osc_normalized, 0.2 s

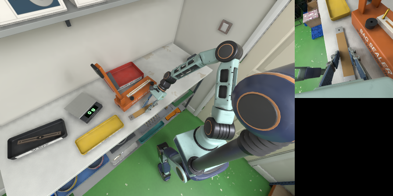R 375 252 26, -18 61 -77, 96 29 0, 35. Base. Camera -80 453 873, 52 -23 -82, -32 -94 6

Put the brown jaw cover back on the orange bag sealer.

[0.001, 0.000, 0.069, 0.000, 0.000, 0.000, 0.60, 0.000, 0.000, 0.000]
